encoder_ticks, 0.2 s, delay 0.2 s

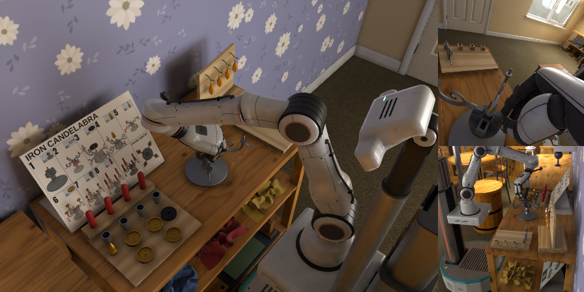R joints -20 18 94 -69 125 118, 525 31 152, 13 -18 -98, -71 -70 4, 4, tips 21 54 176, 33 79 177, 9 79 178, -14 61 80, -31 60 72. Torso joints 381. Base. Camera -103 727 1154, 44 -53 -72, -76 -65 1
1822,2256,3115,1262,3466,3395,4,21,54,176,33,79,177,9,79,178,-14,61,80,-31,60,72,381,0,0,2048

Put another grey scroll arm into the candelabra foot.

1823,2262,3122,1274,3448,3410,0,25,84,164,31,66,172,8,63,170,-14,62,79,-31,60,73,381,0,0,2048
